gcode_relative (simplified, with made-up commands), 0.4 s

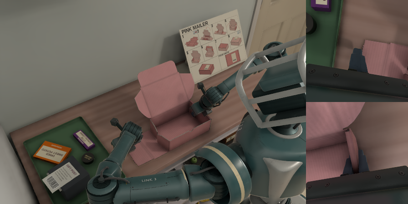R 475 -94 25, 47 -1 -88, -3 -100 0, 9. L 481 299 35, 44 1 -90, -3 -100 -2, 0. Base. Camera -245 635 1021, 61 -41 -68, -56 -83 0

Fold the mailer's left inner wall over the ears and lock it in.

T1 G91 G1 X0.0 Y0.0 Z0.0 A0.0 B0.0 C0.0 S7.2
T2 G91 G1 X-0.1 Y-0.2 Z-9.0
